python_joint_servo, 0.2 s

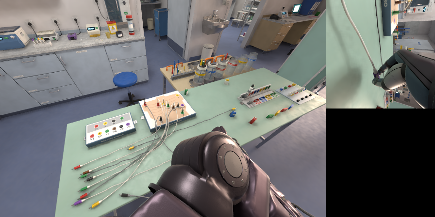R joints -61 1 50 123 -4 -38 4, 14 -517 896, -35 -60 -72, 86 -52 1, 2, tips 13 29 104, 13 49 106, 5 37 57, -8 34 50, -18 34 45. Torso joints 761. Base. Head -56 48. Camera 92 -68 1482, 37 -56 -74, -83 -55 0
arm.servo_j([-1.062, 0.023, 0.872, 2.141, -0.067, -0.661, 0.064])
arm.gripper.move(0.002)
arm.move_thumb(0.013, 0.029, 0.104)
arm.move_index(0.013, 0.049, 0.106)
arm.move_middle(0.005, 0.037, 0.057)
arm.move_ring(-0.008, 0.034, 0.050)
arm.move_little(-0.018, 0.034, 0.045)
torso.move(0.761)
base.move(0.000, 0.000, 0.000)
head.move(-0.986, 0.830)

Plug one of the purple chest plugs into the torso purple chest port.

arm.servo_j([-1.127, 0.097, 0.904, 2.147, 0.096, -0.622, 0.117])
arm.gripper.move(0.000)
arm.move_thumb(0.014, 0.040, 0.100)
arm.move_index(0.015, 0.038, 0.102)
arm.move_middle(0.006, 0.037, 0.055)
arm.move_ring(-0.008, 0.035, 0.048)
arm.move_little(-0.018, 0.035, 0.044)
